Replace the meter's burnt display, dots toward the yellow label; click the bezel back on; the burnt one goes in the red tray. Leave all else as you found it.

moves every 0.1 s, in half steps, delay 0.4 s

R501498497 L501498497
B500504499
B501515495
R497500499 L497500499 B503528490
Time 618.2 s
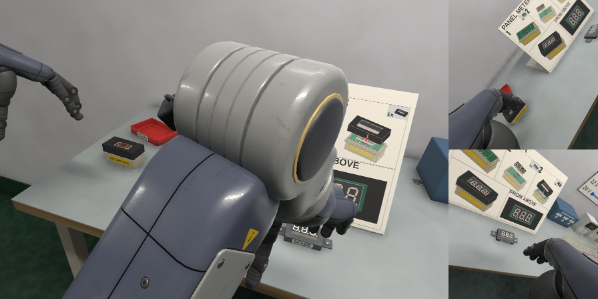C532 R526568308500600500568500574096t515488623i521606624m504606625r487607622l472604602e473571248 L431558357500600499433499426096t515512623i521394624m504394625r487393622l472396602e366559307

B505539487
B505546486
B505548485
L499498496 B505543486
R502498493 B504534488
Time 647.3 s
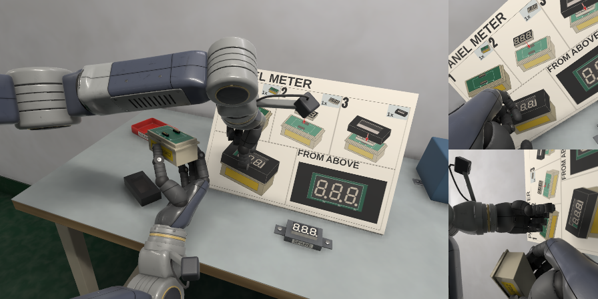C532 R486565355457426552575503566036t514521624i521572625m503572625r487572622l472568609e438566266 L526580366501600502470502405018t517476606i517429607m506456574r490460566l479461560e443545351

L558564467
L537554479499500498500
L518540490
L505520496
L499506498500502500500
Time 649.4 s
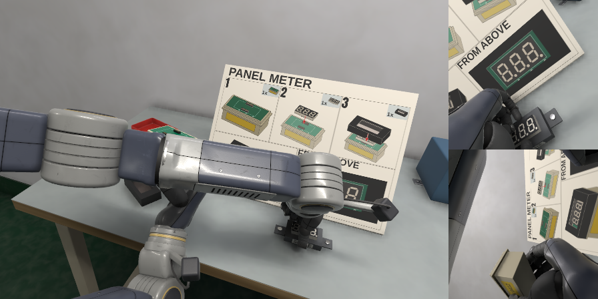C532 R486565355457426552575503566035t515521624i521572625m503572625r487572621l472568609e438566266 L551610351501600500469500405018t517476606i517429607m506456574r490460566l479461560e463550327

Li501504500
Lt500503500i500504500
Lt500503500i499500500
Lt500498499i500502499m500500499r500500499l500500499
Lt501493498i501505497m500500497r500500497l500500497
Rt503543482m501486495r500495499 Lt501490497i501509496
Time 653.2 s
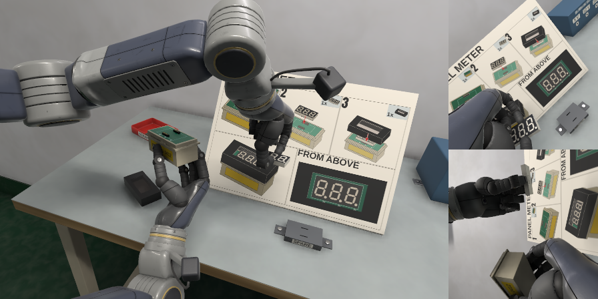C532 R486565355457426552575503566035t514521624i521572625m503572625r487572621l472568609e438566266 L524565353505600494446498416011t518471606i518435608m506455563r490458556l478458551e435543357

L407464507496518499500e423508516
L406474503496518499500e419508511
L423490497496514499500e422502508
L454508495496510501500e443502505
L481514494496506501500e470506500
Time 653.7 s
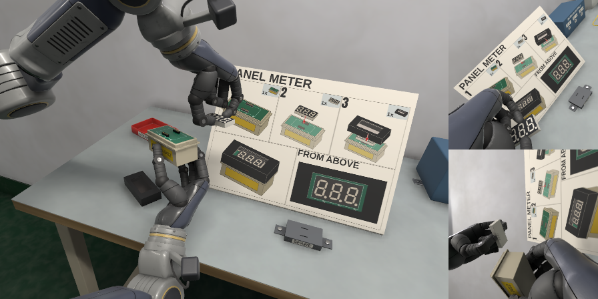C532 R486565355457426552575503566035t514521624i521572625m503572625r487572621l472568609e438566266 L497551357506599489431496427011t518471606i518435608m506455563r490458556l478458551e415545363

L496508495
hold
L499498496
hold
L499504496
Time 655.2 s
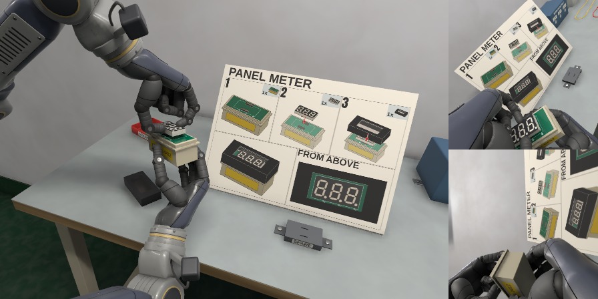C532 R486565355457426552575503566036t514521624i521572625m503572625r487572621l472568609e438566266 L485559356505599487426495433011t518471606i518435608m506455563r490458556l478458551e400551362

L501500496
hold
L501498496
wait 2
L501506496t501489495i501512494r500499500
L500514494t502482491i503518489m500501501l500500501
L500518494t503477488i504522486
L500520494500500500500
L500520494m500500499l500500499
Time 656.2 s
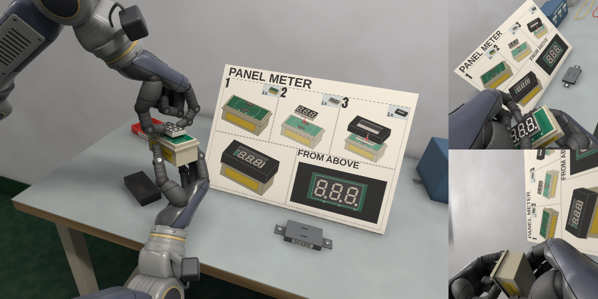C532 R486566355457426552575504566035t514521624i520572625m503572625r487573622l472568609e438566266 L485559356505599487426495433011t517471606i518435607m506455563r490457556l478458551e400551362

L499520492m500499499
Rt508543482m501486496
L500514494
L499504496
L499496496
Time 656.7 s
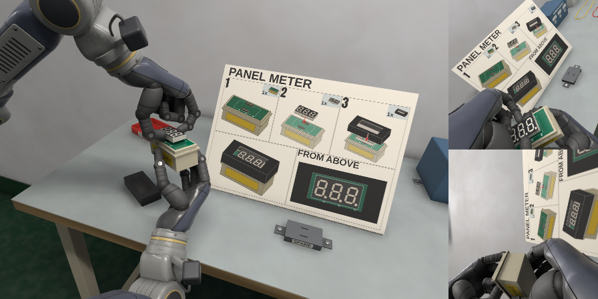C532 R486567355457427553575504566035t510522624i520572625m503573625r486574622l472568609e438567266 L485561356506599488426496433011t517471606i519435607m506455563r490457556l478458551e400553361

L499490496e500488506
L499488498
L499488498
L499490498
hold
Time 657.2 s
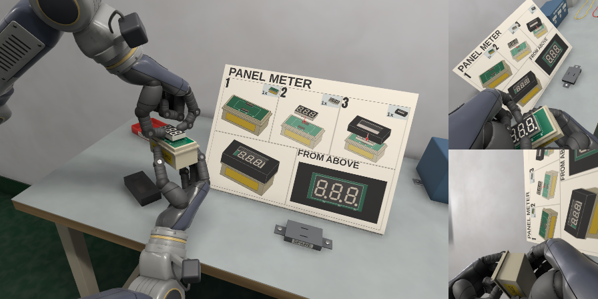C532 R486565355457426552575503566036t513522624i520572625m503573625r487574622l472568609e438566266 L485560356505599487426495433011t518471606i519435607m506455563r490457556l478458551e400552362

L501494497
hold
Rt503543482
Lt501482491i503518490
Lt500493497i501507497
Lt500501500i500499500
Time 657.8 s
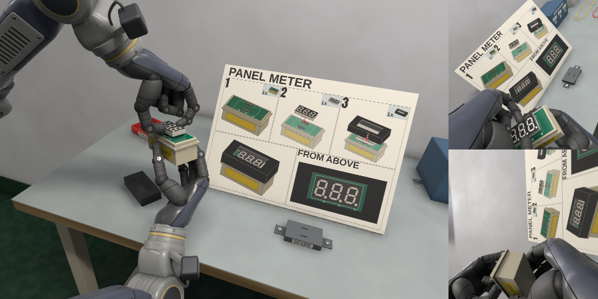C532 R486565355457426552575503566036t515522624i521572625m504572625r487573622l472568609e438566266 L485558356505599487426495433011t518471607i518436608m506455563r490457556l478458551e400550363

Lt501502500i501498500
Rt502543482r501494499 Lt500504500i500496500
Lt500505500i500495500m500500501
Lt499504500i499495500m500501505r500500503l500501501
Li499497499m500501506r500502506l501502505
Lm500500506r500501504l501501504
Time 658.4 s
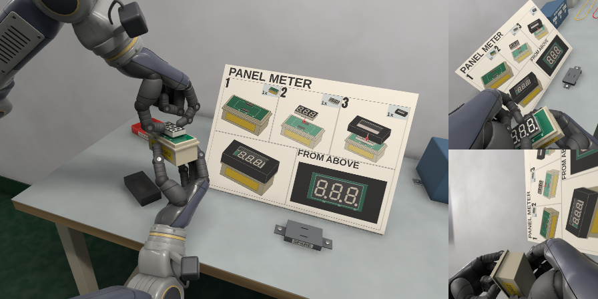C532 R486565355457426552575503566036t514522624i521572625m504572625r487573622l472568609e438566266 L485558356505599487426495433013t518473607i518434608m506455563r490457556l478458551e400550363

Lm500500506r500502506l501501506
L499496496t500500499m500501505r500502504
Rt502543482 L499482496l500501504
L499466498r500500502
L501460497m500500501
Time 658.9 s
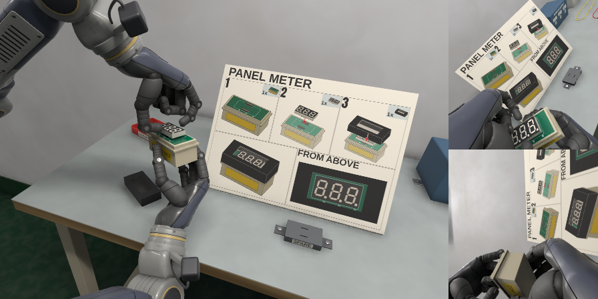C532 R486565355457426552575503566036t513522624i521572625m504573625r487573622l472568609e438566266 L485558356505599487426495433020t517477607i517429607m506455569r490458561l478460555e400550363

L501462496
L499476496
hold
hold
hold
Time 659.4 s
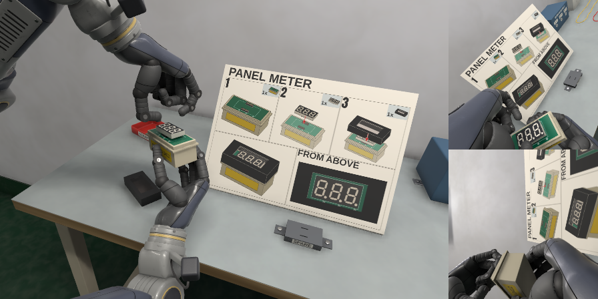C532 R486565355457426552575503566036t511522624i521572625m504573626r487574622l472568609e438566266 L485550356505599487426495433019t517477606i517429607m506457574r490460566l478461559e403545364

Lt500501502i499499503m500500501
Lt501505509i499492511m499499512r500501505l501500501
Lt502517517i501479517m498486535r499499525l501502514
Lt500528515i503473513m498463546r496473550l499490538
Lt499528507i504479505m499443536r497443549l494458546
Lt498518500i504490500m500458516r499442528l492436527
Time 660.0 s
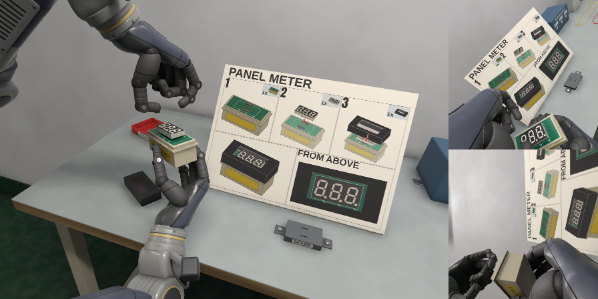C532 R486565355457426552575503566036t511522624i521572625m504573626r487574622l472568609e438566266 L485549356505599487426495433022t517479609i516426612m506457577r490460567l478461560e403545364

Lt497508499i502494499m500475502r501465507
Lm500488499r501484498l499476495
Lt499501500r500490498l501493497
Lm500496500l500496498
L496494501t500492501i500508501m500511500r500507500l500502501
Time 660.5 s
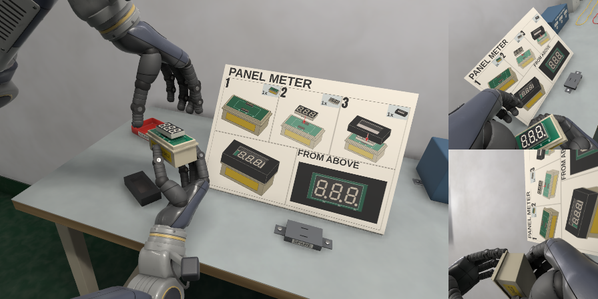C532 R486565355457426552575503566036t511522624i521572625m504573626r487574622l472568609e438566266 L485549356505599487426495433096t516512623i521395624m504400625r488401623l472402605e403545364

L491488510502500499500t500489501i500512501m500513500r500512500l500506503
L477498525504500501500t500487501i500513501m500512500r500512500
L461522545506502500500t500493500i500505500m500501500r500506500l500506503e448520491
L453546554508504499500t500487501i500506501m500504500r500506500l500507503
L455564552508504499500t500497500i500502500r500503500l500499500
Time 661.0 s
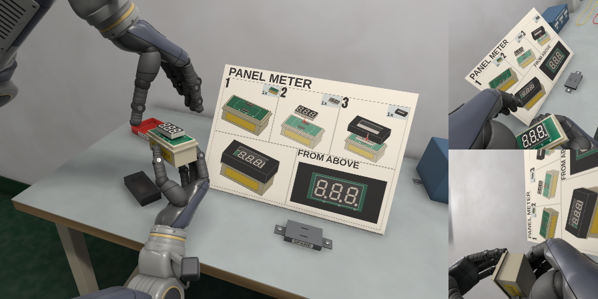C532 R486565355457426552575503566036t511522624i521572625m504573626r487574622l472568609e438566266 L484548357505599487426496433087t515505624i521402625m504403625r488402622l472401605e403544365

L460576544507504502500t500497500i500504500m500505500r500504500l500504501
L464582538507504502500m500504500
L469586532507506502500t500491500i500503500e450554454
L471590525508506504500t501475497i500511500m500507499e456550452
L473590520506506504500t500502500i501500500m499500500e466550451
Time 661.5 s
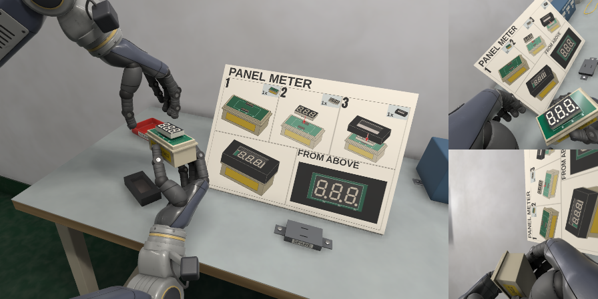C532 R486565355457426552575503566036t511522624i521572625m504573626r487574622l472568609e438566266 L473562372505600493424499435068t515494625i521411626m504410625r488410622l472407608e387556358

L477590514505506502500m500499501e474548450
L486576507505506502500m500497501
L492552501i500498500
L496528499503502501500
L499510498
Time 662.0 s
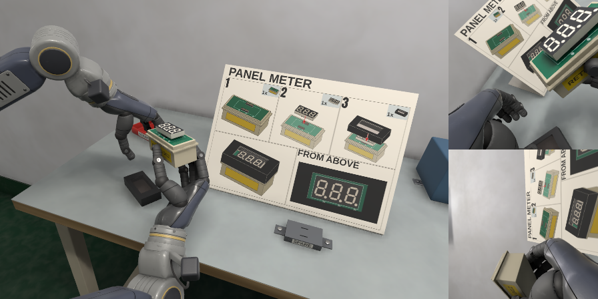C532 R486565355457426552575503566036t511522624i521572625m504573626r487574622l472568609e438566266 L465587379502600499420501440059t515488625i521414626m504414625r488412622l473414610e376571345

hold
hold
hold
hold
hold
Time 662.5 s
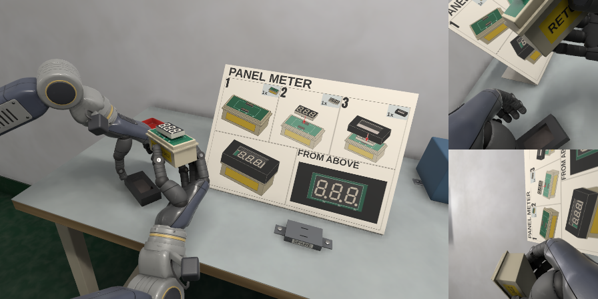C532 R486565355457426552575503566036t511522624i521572625m504573626r487574622l472568609e438566266 L464595380501600500419501442066t515494625i521412626m504413626r488412622l473414610e374575340

L499496498
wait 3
L499508496
L501520496
L501532496500498500500
L499538498
L499536498
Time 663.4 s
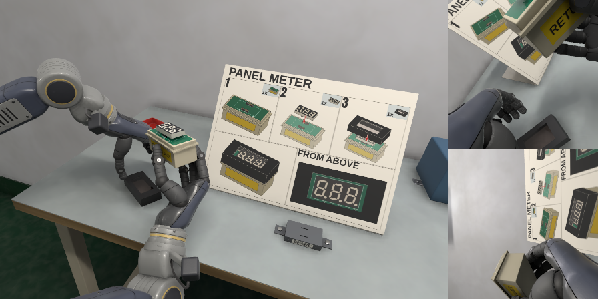C532 R486565355457426552575503566036t511522624i521572625m504573626r487574622l472568609e438566266 L464596380501600500419501442066t515494625i521412626m504413626r488412622l473414610e374575340

L501530496t500497500i500503500m500504500r500504500l500499499
L501522496t500496500m500505500r500505500l500500499e497506491
L499516498i500503500m500505500l499500499e496502495
L499508498t500496500i500504500m500505500r499505500l499498499
Lt500496500i500504500m500506500r499505500l499497498
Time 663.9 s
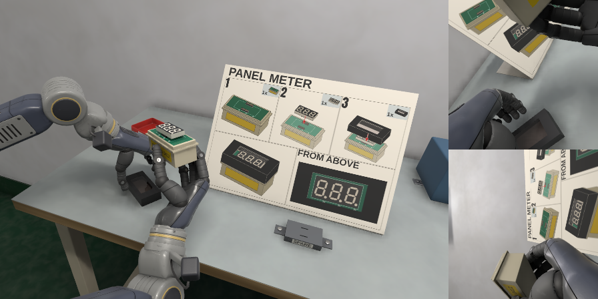C532 R486565355457426552575503566036t511522624i521572625m504573626r487574622l472568609e438566266 L464605380501600500419500441066t515494625i521412626m504413626r488412622l473414610e375579335

Li500504500m500506500r500505500l499496498
L499498498t500496500i500504500m500506500r500505500l499492498
Lt500496500i500505500m500506500r500505500
Lt500496500i500505500m500506500r500505500
Lt500501500i500506500m500501500r500505500
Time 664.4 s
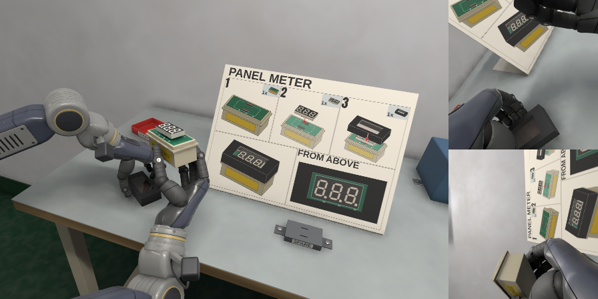C532 R486565355457426552575503566036t511522624i521572625m504573626r487574622l472568609e438566266 L464608380501600500419500441053t515488625i521418626m504422626r487420622l473418611e374580334

Li500506500m500500499r500505500
Li500503500r500506500
Lt501481497i499508498m500507498r500502499
L501496497t502463491i499515496m500511497r500504499l500501500
L501482497t504452483i499522493m500513496r501506498l500502501
